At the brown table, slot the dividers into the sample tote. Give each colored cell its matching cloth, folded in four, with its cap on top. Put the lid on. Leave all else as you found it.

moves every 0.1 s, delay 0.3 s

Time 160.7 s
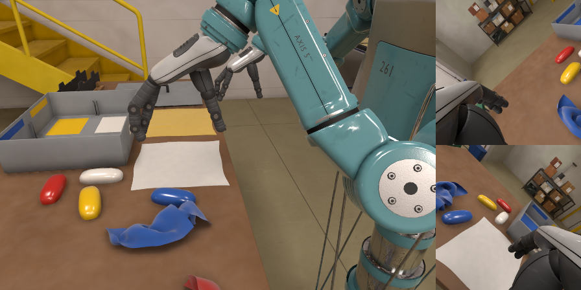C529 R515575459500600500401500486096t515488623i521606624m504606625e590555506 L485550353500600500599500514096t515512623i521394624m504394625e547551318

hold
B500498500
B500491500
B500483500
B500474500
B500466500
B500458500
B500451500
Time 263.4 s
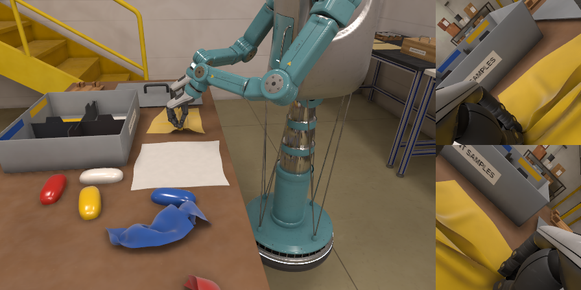C529 R458621559498600500400498491000t515534624i521547625m505547625e531574618 L462621511499600500600501506000t516460624i522449626m505460621e545572467

R500492500 L501492500i496521488
R500495500 L500495500t507478487
Lt504493497i498507496m500495502
Li498506496
Lt506481490i498516491m500499500
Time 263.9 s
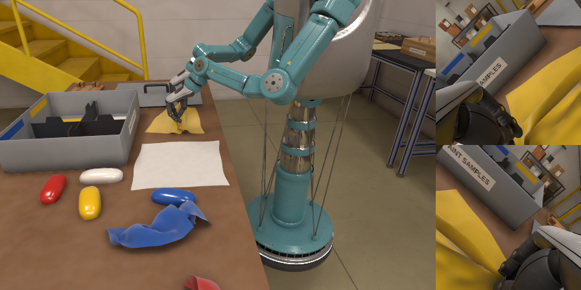C529 R458616559498600500400498491000t515534624i521547625m505547625e530573618 L462616511499600500600501506000t513449620i521455624m505461620e544571466

Lt507478487i498519489m500501500
Lt506484491i499514493m500497502
L499501501500501500500t503507501i500492501m499482505
L498501502t502536506i502468504m499462507
L498501504500502499500t501545506i500463502m498459507
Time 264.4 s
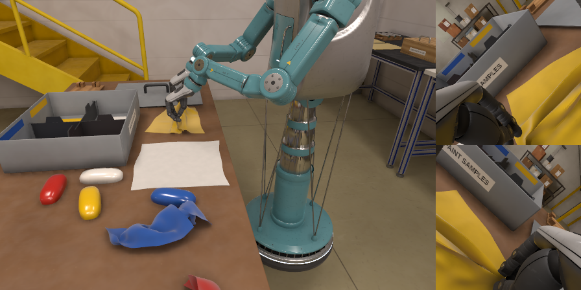C529 R458616559498600500400498491000t515534624i521547625m505547625e530573619 L462616511500600500600500506000t513447620i521455623m505459620e544571466

L497501505i502467502m498463509
L496502505500502499500t500525500i499484498m501482500
L496502505501503499500m501492499
L496503505501503500500
L496504504500502500500t500501500i499499500
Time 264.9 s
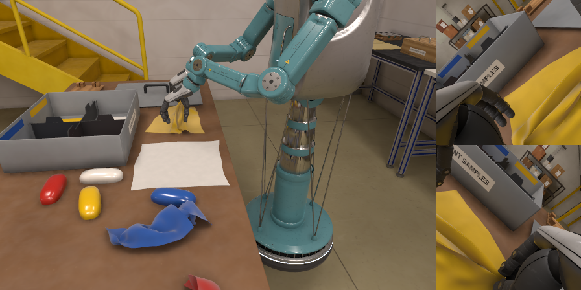C529 R458616559498600500400498491000t515534624i521547625m505547625e530573619 L461616513501600500600499504054t514488625i523418626m503420626e542571467

L498506502
L499507501
L500509500
L500509500
L500509500
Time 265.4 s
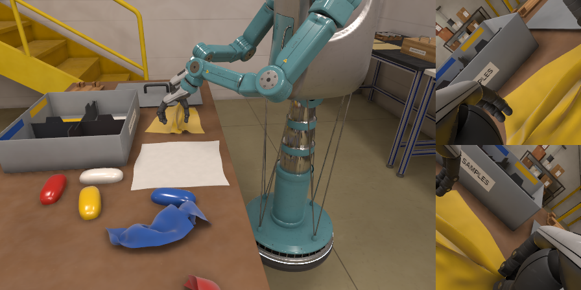C529 R458616559498600500400498491000t515534624i521547625m505547625e530573619 L459619515501600500600499500064t515493624i521414625m504414625e541570469

L500508500
L500507500
L500506500
L500504500
L500503500
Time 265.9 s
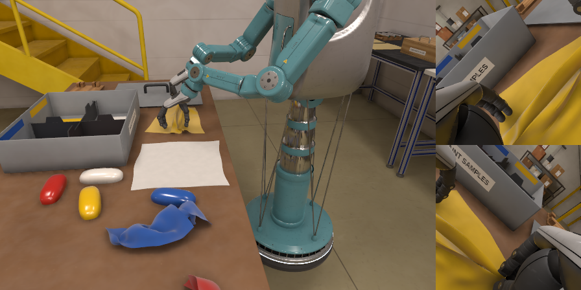C529 R458616559498600500400498491000t515534624i521547625m505547625e530573619 L459623515501600500600499500064t515493624i521414625m504414625e541571470

hold
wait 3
L500501500
L500502500
hold
L500501500
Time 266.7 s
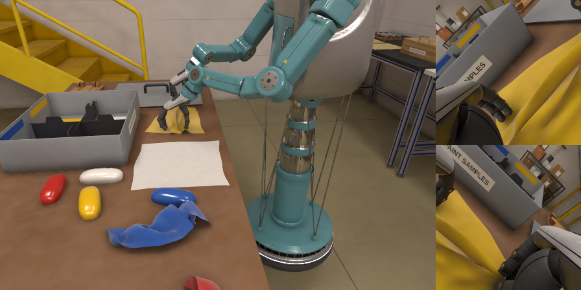C529 R458616559498600500400498491000t515534624i521547625m505547625e530573619 L459625515501600500600499500064t515493624i521414625m504414625e542571471

L501502500
hold
Lm500499501
L500502500
hold
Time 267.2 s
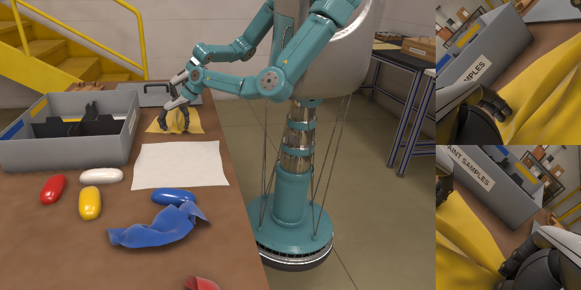C529 R458616559498600500400498491000t515534624i521547625m505547625e530573619 L459625515501600500600499500064t515493624i521414625m504414625e542571471

hold
Lm501499500
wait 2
Lt500495500i500505500m500505500
hold
Lt500495500i500505500
Lt500496500i500505500m500505500
Lt500496500i500505500
Lt500496500i500505500m500504500
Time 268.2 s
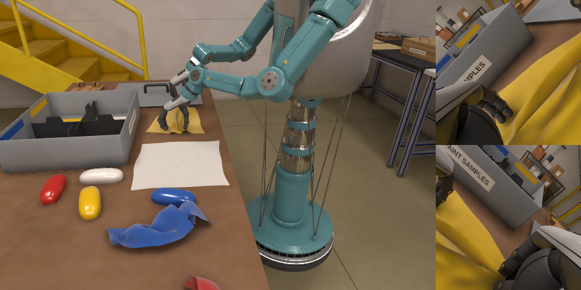C529 R458616559498600500400498491000t515534624i521547625m505547625e530573619 L459625515500600500600500500057t515489624i521417625m504418625e542571471

Lt500496500i500505500m500504500
L501503499t500496500i500505500m500504500
Lt500496500i500505500m500504500
Lt500496500i500505500m500504501
Lt500496500i500505500m500504501
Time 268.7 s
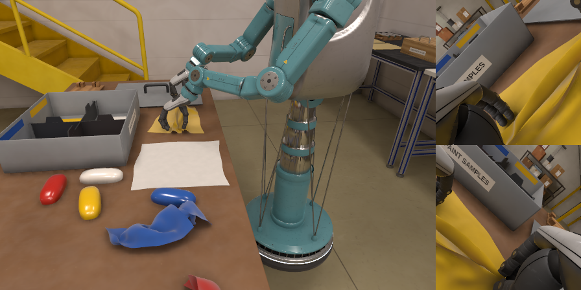C529 R458616559498600500400498491000t515534624i521547625m505547625e530573619 L459625515501600500600499500045t515483624i521423625m504424625e542571471

L501502499t500496500i500505500m500504500
Lt500495500i500505500m500505500
Lt500495500i500505500m500505500
Lt500495500i500505500m500505500
Lt500495500i500505500m500505500
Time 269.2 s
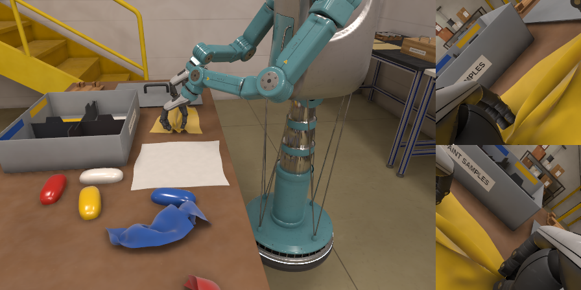C529 R458616559498600500400498491000t515534624i521547625m505547625e530573619 L459625515501600500600499500033t515478625i521430625m504430625e542571471

L501503500t500495500i500505500m500505500
Lt500495500i500505500m500505500
Lt500495500i500505500m500505500
L501502499t500494500i500505500m500505500
Lt500494500i500505500m500505500
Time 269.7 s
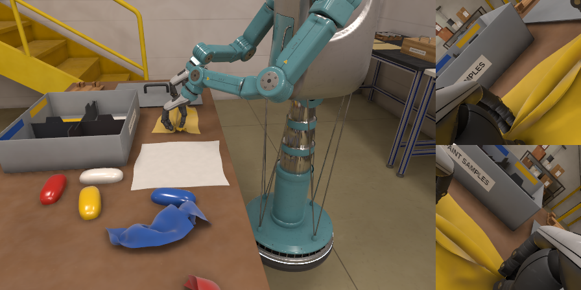C529 R458616559498600500400498491000t515534624i521547625m505547625e530573619 L459625515501600500600499500019t515471625i521437625m504438625e542571471

Lt500494500i500505500m500505500
Lt500494500i500506500m500505500
Lt500493500i500506500m500505500
Lt500493499i500507499m500506499
Lt500494499i500508498m500506499
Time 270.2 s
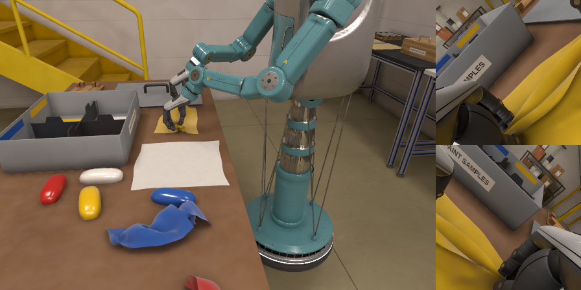C529 R458616559498600500400498491000t515534624i521547625m505547625e530573619 L459625515501600500600499500005t515464625i521444626m504445626e542571471

Lt500493497i500505498m500503498
Lt501485495i499509496m500505497
Lt502478492i498513495m500507496
Lt502476491i498515494m501508496
Lm501508496
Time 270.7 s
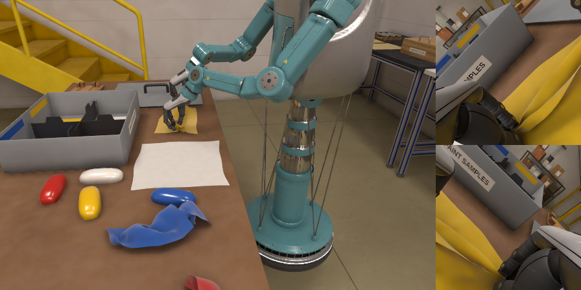C529 R458616559498600500400498491000t515534624i521547625m505547625e530573619 L459625515501600500600499500000t515463625i522448626m504447626e542571471

hold
hold
R499502500
R499503500 L500503499
R499505500500500499500
R500507499
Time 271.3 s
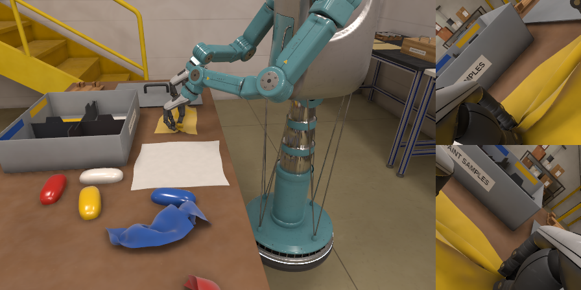C529 R458616559498600500400498491000t515534624i521547625m505547625e530573619 L459625515501600500600499500000t515461625i520448626m504447626e542571471

R499509499500501499500
R499511500
R498511500500501499500
R499511500500502499500
R499509499
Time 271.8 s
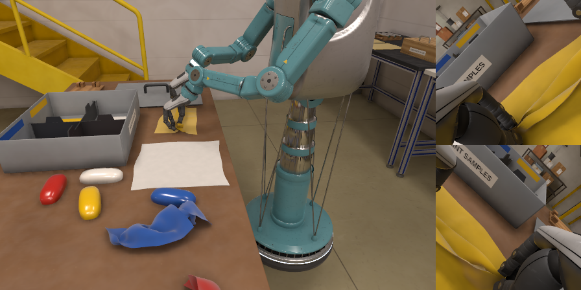C529 R458619559500600500400500492000t515534624i521547625m505547625e530573618 L459625515501600500600499500000t515461625i520448626m504447626e542571471

R499508500500501499500
R499506500
R499504500
R499503500
hold
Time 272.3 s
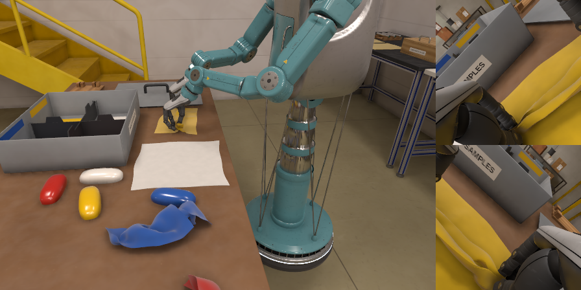C529 R458624559501600500400501494000t515534624i521547625m505547625e531574616 L459625515501600500600499500000t515461625i520448626m504447626e542571471

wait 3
R500501500
R500502500 L500502499
hold
hold
R500502500
hold
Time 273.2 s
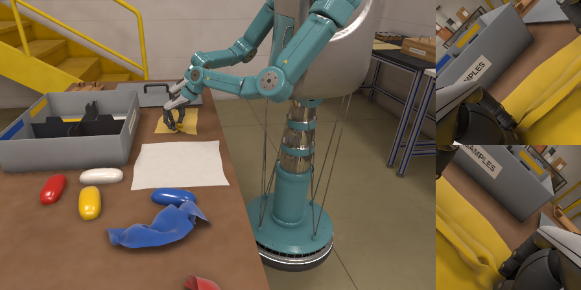C529 R458625559501600500400501494000t515534624i521547625m505547625e531574615 L459625515501600500600499500000t515461625i520448626m504447626e542571471

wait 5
Rt504530488i498483492m500493496 Lt502483494i500509496m500503498
Rt501502501i500512503m499519503 Lt500510502i502484503m499480503
Rt500470503i501540504m499544504 Lt500540501i501456501m500456502
Rt501457500i500553501m501554500 Lt500551498i501450498m500453500
Rt501458497i500544498m502549497 Lt500540496i500457493m501461497
Rt500477495i500527494m502536493 Li500481495m501470494
Ri500511497m502523493 Lt500507498i500492498m501479494
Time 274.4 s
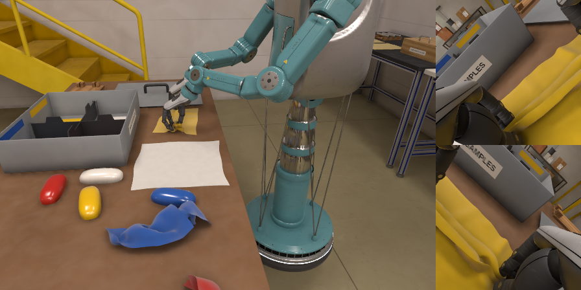C529 R458625559501600500400501494016t515530626i521559628m503562627e531574615 L459625515501600500600499500025t515472627i521433629m504431628e542571471

R500501500m501513495 Li500498499
Rt500499500m499495502 Li500501500m499502500
Rm498488504 Lm499510503
L500501500m499511504
Ri500499500m500494502 Li500497499
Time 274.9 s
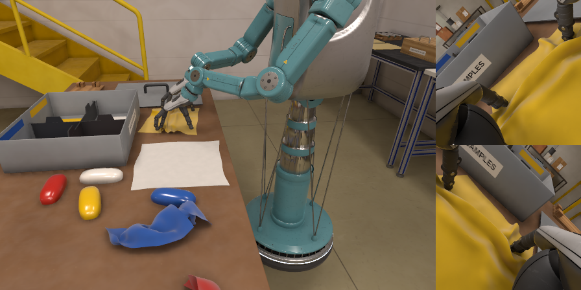C529 R458626559501600500400501494096t515488623i521606624m506619621e531574615 L459626515501600500600499500096t515512623i521394624m505382621e542571471

Rm500496501 L501502500i500496499
Rm500497501
Rm500497501 Li500498499m500503501
R500502500
Lm501504501
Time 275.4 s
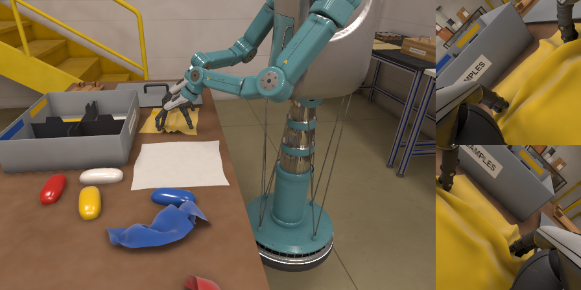C529 R458625559501600500400501494096t515488623i521605624m504608625e531574615 L459625515501600500600499500096t515512623i521396625m504391625e542571471

hold
L500503500m501504501
R500503500 Li500501500m500504501
L501503500m500504501
Rm500498501 Lm500504501
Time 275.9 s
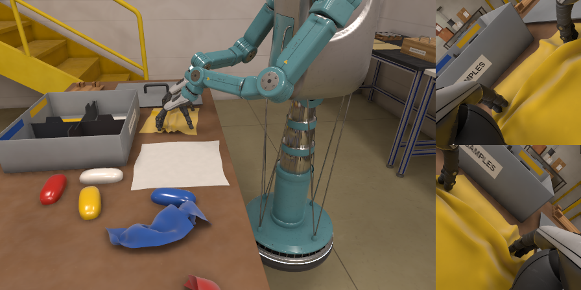C529 R457625559501600500400501494096t515488623i521605624m504607625e531574615 L459625515500600500600500500096t515512623i521394624m504392625e542571471

R501502500m500498501
Lm500505501
L501502500
hold
hold
L501503499
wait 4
R500497500500501498500m501497500 L501496500500500497500m500503501
R500491500500502497500 L500490500500500496500
R499486500500502497500m500499500 L499486500500500497500
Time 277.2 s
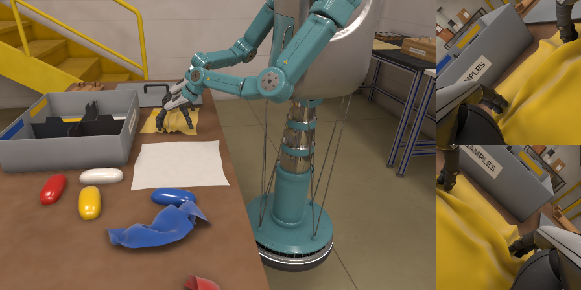C529 R457625559500600500400500494096t515488623i521605624m504607625e531574615 L459625515500600500600500500096t515512623i521395624m504394625e542571471

R499485500500501497500m500502500 L499486500500500497500m500498499
R500491500 L499490500m500497499
hold
hold
R503499500t500502501i500493502m500498500 L504500499t500497501i500507502m500503500
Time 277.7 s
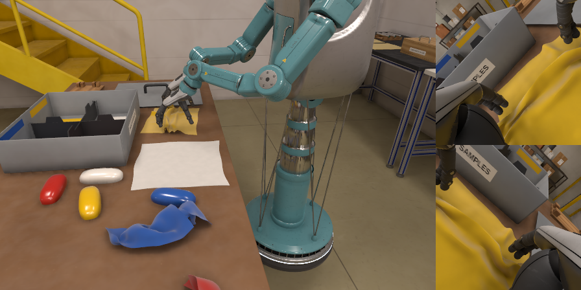C529 R457620559505600500400505497096t515488623i521605624m504605626e530573615 L459620515505600500600495500096t515512623i521395624m504396626e540570470

R507499500500501500500t500508502i500487502m500492500 L508500498t500492501i500514501m500509500
R513500501501501499500t500512501i500485501m500489500 L512500498500500499500t500489501i500516501m500512500
R517500501t500513501i500489500m500489500 L515500498t500489500i500512500m500512500
R520499501500501499500i500490500m500489500 L520500498t500488500i500512500m500512500
R524499501i500491500m500488500 L524500496500500499500t500487500i500506500m500512500
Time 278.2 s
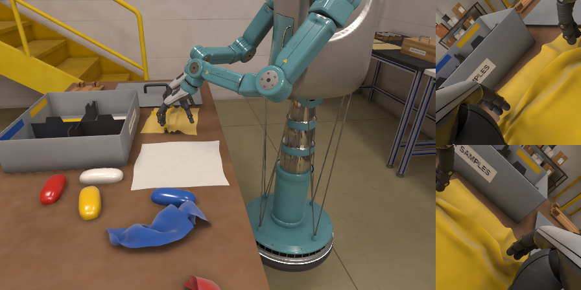C529 R459620559505600500400505497091t515492624i521596626m505601626e530573615 L461620514505600500600495500089t515507624i521406625m504400625e541570470

R526499501500501499500t500503498i500496500m499488500 L526499496500500498500t500494500i500505500m500506500
R526500501501501498500t500507499i500497500m499495500 L526499496500500498500t500495500m500505500
R525500501t500509500m500496500 L524500497t500496500m500503500
R523501501500501498500i500492499m500496499 L522502497500500499500t500495500i500503500m500502500
R516506500t500501500i500499500m500498500e507502505 L516507498t500499500i500501500m500502500
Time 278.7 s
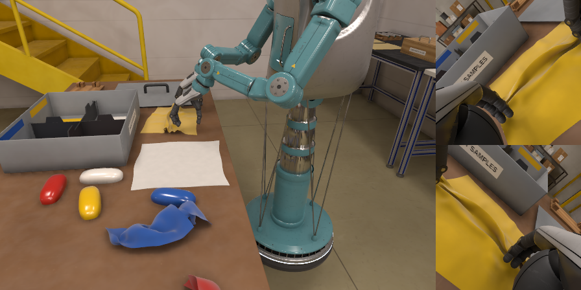C529 R471619560507600500400507499062t515505625i521582626m504583626e536576618 L473619513507600500600493500059t515491624i521419625m504416625e548573464

R508511500t500502500i500499500m500499500 L509511499500500499500t500497500i500502500
R502511500i500503500m500501500 L503512500t500499500i500499500m500501500
R501510500 L500509500
L500505500e498498498
R500502500 Le498498498
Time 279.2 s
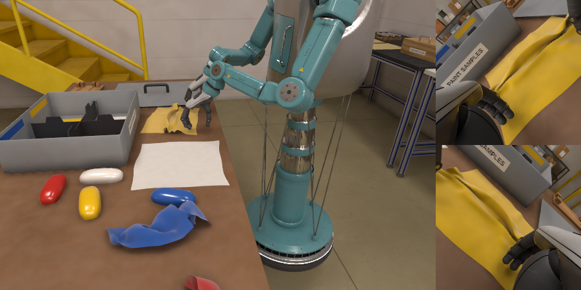C529 R480622560509600500400509500052t515512625i521579626m504580625e541578621 L481622511508600500600492500051t515487624i521421625m504420625e555576461

hold
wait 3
R500501500 L500501500
R500502500
L500501500
R500501500
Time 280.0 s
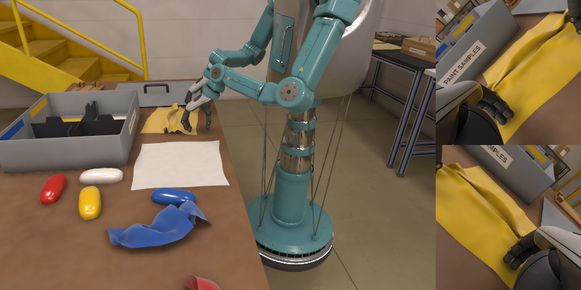C529 R480624560509600500400509500052t515513625i521580625m504580625e542578621 L481624511508600500600492500051t515486624i521420625m504420625e555576461

R500501500 L500501500
hold
L500501500
R500501500 L500501500
hold
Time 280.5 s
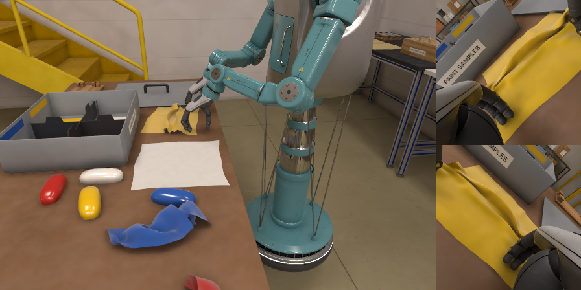C529 R480624560509600500400509500052t515513625i521580625m504580625e542578621 L481624511508600500600492500051t515486624i521420625m504420625e555576461

hold
L500501500
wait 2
R501501500 L501501500
R503501500 L503501500i500499500m499499500
R506502500 L505501500
R508501500 L507501500
R511501500 L509501500
R512501500 L511501500
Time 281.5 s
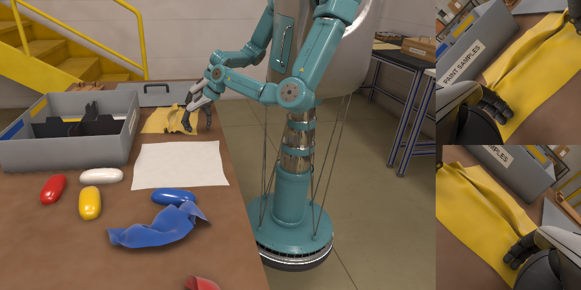C529 R481625560508600500400508500052t515513625i521580625m504580625e543578621 L482625511508600500600492500052t515486624i521419625m504419625e556576461

R514501501 L513501500m500501500
R514501501 L513501500i500501500
R514501500 L513501500
R514500500i501499501 L513500500
R514500500m500500501 L513500501m501501501
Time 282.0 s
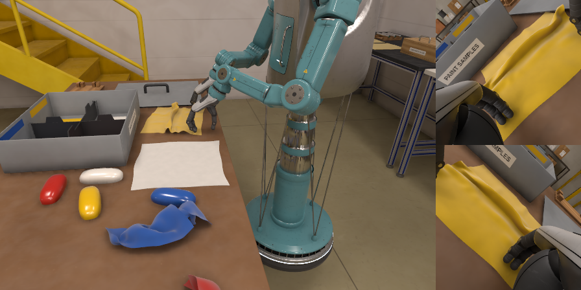C529 R487625560508600500400508500052t515513625i521581625m504580625e546579622 L487625511508600500600492500052t515486624i521419625m504419625e559577459

R515501500 L513500501i501501501
R513501500i500499500 L512501500
R511501500m500500499 L510501500
R509501500 L508501500i500500499
R507501500 L506501500i499500499
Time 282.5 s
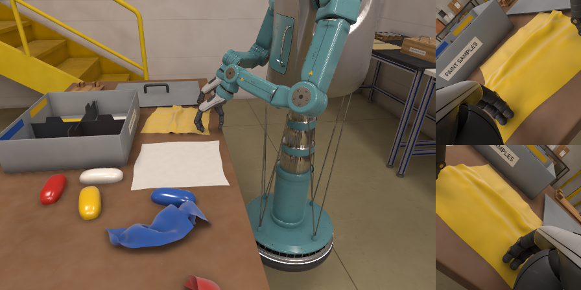C529 R494624560508600500400508500052t515514625i522581626m504580626e551580624 L494624511508600500600492500051t515486624i521420626m504420626e564578457

R504501500i499499499 L504501500m499500499
hold
hold
R500500500 Lm500499500
Ri500501500
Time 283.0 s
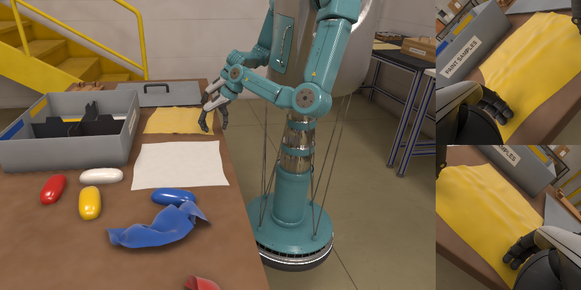C529 R497625560508600500400508500051t515514625i521580625m504580625e553581624 L497625511508600500600492500051t515486624i521420625m504420625e567578456

L500500500
R500497500 L500497500i501500500
R500493500 L500493500
R499489500500501501500 L499489500
R498487500 L498487500500500501500
R493488500500500501500 L492488500i499500500
R486491500500500502500 L485492500500500501500
R477495501 L477496501500501501500
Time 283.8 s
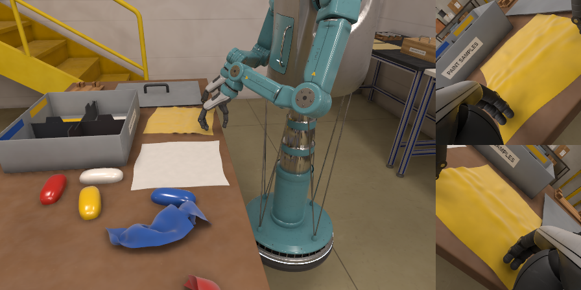C529 R497622560508600500400508500052t515514625i521580625m504580625e553581624 L497622511508600500600492500052t515486624i522420625m504419625e566578456

R471498502500501501500 L471498501500501502500
R469500502500501501500 L468499501
R469500502500501502500 L468500501500501502500
R469499501e482495496 L468500501
R469499501500501502500e481494496 L468499501500501502500
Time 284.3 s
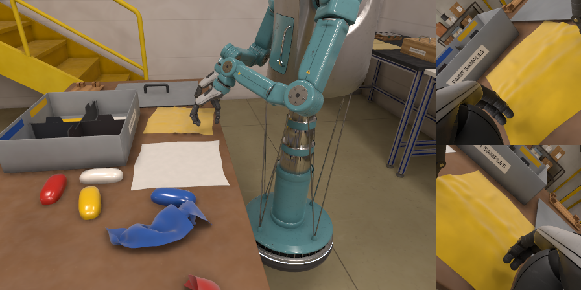C529 R489618560506600500400506501052t515514625i521580625m504580625e548580622 L488618512506600500600494499052t515486624i521420625m504419625e560577458

R469499501500501502500 L468499501
R470500502 L469500500500501502500
R476503501 L475503501
R483508502500500501500 L482507500
R491512501 L491511500500500501500
